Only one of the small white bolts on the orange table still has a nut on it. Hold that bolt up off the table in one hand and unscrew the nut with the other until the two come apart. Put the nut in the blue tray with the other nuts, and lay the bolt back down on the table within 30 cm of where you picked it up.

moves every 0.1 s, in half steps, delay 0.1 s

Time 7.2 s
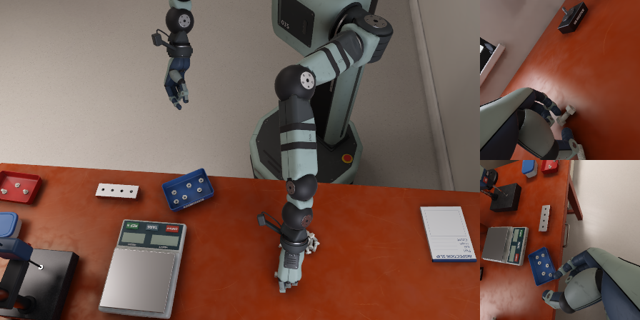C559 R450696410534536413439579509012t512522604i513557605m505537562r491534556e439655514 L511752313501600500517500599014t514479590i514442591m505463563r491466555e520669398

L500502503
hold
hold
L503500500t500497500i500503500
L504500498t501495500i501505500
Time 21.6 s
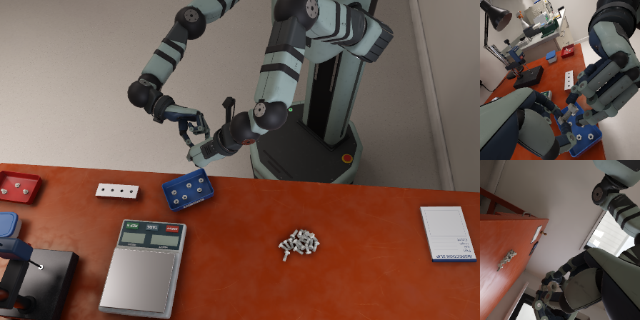C559 R462707386534537413592469523014t513520605i513557606m506537559r491535552e450691483 L462711379487593534592499539003t516473590i516452591m505462553r491464547e521638421

R502498504521524442500m500500502
R502498504521524442500m500499503
R502498504521524439500m500500502
R503498502521526439500
R503498502522526440500
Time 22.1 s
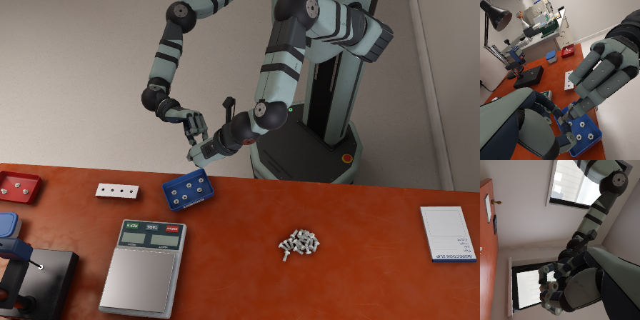C559 R462707386535536413560421491013t513522605i513557606m506536562r491534555e442693493 L462711379487593534592499539003t516473590i516452591m505462553r491464547e521638421

R500498503521524442500
R500498503521524442500
R502500501522526440500
R502498501522526440500
R502498501522526440500e493518520
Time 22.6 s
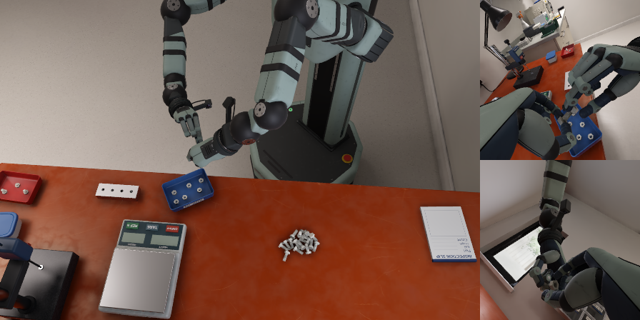C559 R462707386534536413503407463013t513522605i513557606m506537562r491534555e438695501 L462711379487593534592499539003t516473590i516452591m505462553r491464547e521638421

R502498501522526440500
R499500502523526438500
R500498500523526438500
R502500501522526440500
R502500501522526440500e501504498
